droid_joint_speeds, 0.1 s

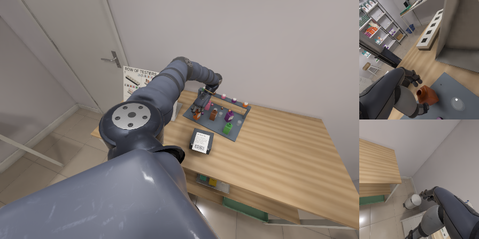R joints -50 82 98 121 95 -100 23, 352 -437 485, 0 0 -100, 100 0 0, 96, tips 15 -12 123, 21 106 124, 4 106 125, -13 107 122, -28 104 102. L joints 83 49 -126 46 -59 95 5, 452 515 87, 0 0 -100, 96 26 0, 49, tips 15 -15 125, 24 -78 125, 6 -79 126, -10 -40 66, -21 -39 60. Torso joints 818. Base. Head 63 51. Camera 86 68 684, 29 56 -77, 89 -46 0

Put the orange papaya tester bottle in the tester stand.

[-0.01, 0.01, -0.01, -0.01, -0.01, 0.01, -0.01, 0.00, 0.000, 0.000, 0.000, 0.000, 0.000, 0.000, 0.000, 0.000, 0.000, 0.000, 0.000, 0.000, 0.000, 0.000, 0.000, -0.20, -0.16, 0.04, -0.30, 0.05, -0.02, -0.13, 0.49, 0.000, 0.000, 0.000, 0.000, 0.000, 0.000, 0.000, 0.000, 0.000, 0.000, 0.000, 0.000, 0.000, 0.000, 0.000, 0.000, 0.000, 0.000, 0.00, 0.00, 0.00]
